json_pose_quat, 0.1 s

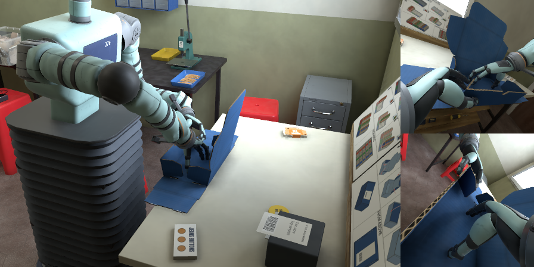R 438 -15 793, 16 0 -99, 20 98 3, 81, tips 12 -9 102, 18 82 106, 3 90 105. L 371 83 819, 2 -93 -37, -100 -2 -1, 36, tips 13 -22 105, 18 -74 105, 3 -67 106. Base. Camera 802 -1000 1462, -30 83 -47, 94 35 2
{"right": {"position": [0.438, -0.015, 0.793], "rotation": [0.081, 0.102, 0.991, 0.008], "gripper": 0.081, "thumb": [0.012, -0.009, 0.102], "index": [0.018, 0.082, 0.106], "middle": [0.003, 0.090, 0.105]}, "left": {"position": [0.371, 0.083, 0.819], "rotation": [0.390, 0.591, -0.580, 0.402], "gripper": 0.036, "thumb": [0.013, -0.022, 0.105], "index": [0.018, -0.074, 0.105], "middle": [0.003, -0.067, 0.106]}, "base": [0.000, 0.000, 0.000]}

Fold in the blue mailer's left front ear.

{"right": {"position": [0.437, -0.017, 0.780], "rotation": [0.078, 0.103, 0.992, 0.003], "gripper": 0.068, "thumb": [0.019, -0.006, 0.102], "index": [0.020, 0.076, 0.107]}, "left": {"position": [0.374, 0.080, 0.818], "rotation": [0.391, 0.591, -0.580, 0.401], "gripper": 0.027, "thumb": [0.013, -0.024, 0.103], "index": [0.018, -0.068, 0.105], "middle": [0.003, -0.055, 0.104]}}
